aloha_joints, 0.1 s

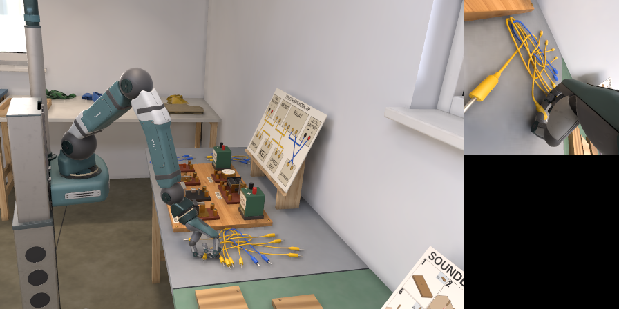R joints 48 39 124 -26 -32, 398 -389 -3, -12 -34 -93, 92 -40 3, 1, tips 18 35 105, 19 57 106, 6 44 71. Torso joints 649. Base. Camera -14 -1443 755, 39 86 -33, 92 -39 7
[0.845, 0.684, 2.162, -0.459, -0.560, 0.01, 0.018, 0.035, 0.105, 0.019, 0.057, 0.106, 0.006, 0.044, 0.071, 0.649, 0.000, 0.000, 0.000]

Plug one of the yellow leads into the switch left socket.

[0.846, 0.685, 2.161, -0.459, -0.561, 0.00, 0.018, 0.037, 0.105, 0.019, 0.054, 0.106, 0.006, 0.044, 0.069, 0.649, 0.000, 0.000, 0.000]
